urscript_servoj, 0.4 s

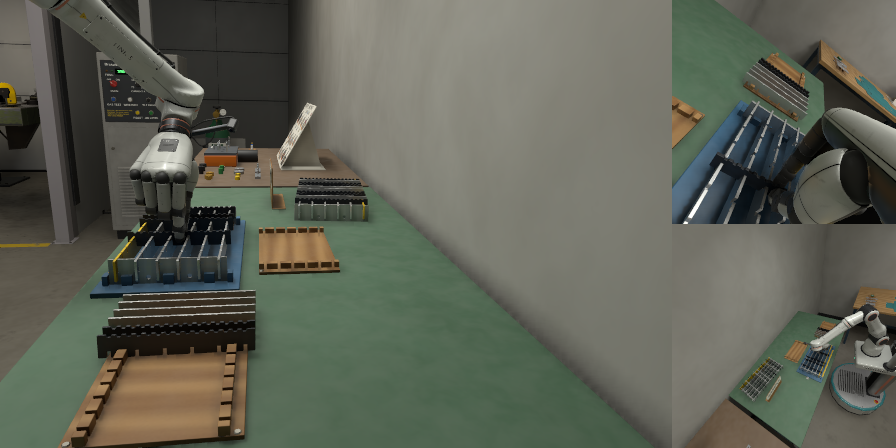R joints -30 29 100 -57 100 116, 516 127 64, -2 -5 -100, -28 -96 5, 0, tips 21 55 175, 24 76 178, 9 64 89, -15 61 79, -31 59 72. Torso joints 524. Base. Camera 482 -863 344, 33 91 -26, 94 -34 2
servoj([-0.5178, 0.5022, 1.7460, -0.9995, 1.7447, 2.0254])
rq_move(255)
set_thumb([0.021, 0.055, 0.175])
set_index([0.024, 0.076, 0.178])
set_middle([0.009, 0.064, 0.089])
set_ring([-0.015, 0.061, 0.079])
set_little([-0.031, 0.059, 0.072])
set_torso([0.524])
set_base([0.000, 0.000, 0.0000])

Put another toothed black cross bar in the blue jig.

servoj([-0.5179, 0.5064, 1.7444, -0.9984, 1.7427, 2.0270])
set_thumb([0.021, 0.053, 0.175])
set_index([0.022, 0.080, 0.178])
set_ring([-0.015, 0.062, 0.079])
set_base([0.000, 0.000, -0.0001])
